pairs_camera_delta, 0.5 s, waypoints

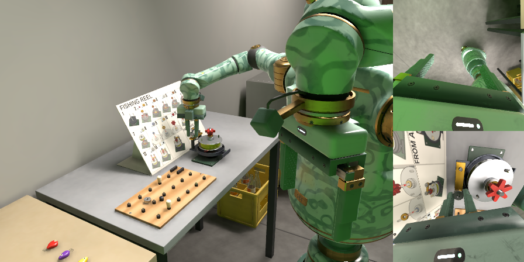R -17 11 1464, 4 92 38, 97 7 -25, 23. L 152 95 463, 4 92 38, -29 -35 89, 110. Base. Camera 670, -4 -92 -38

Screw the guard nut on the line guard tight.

R: position x=+0 y=+2 z=+1 rotation rx=+2.2 ry=+53.8 rz=+22.3 grip=-13 | L: position x=-1 y=+1 z=+0 | base forward=+0 left=+1 turn_left=+0.0
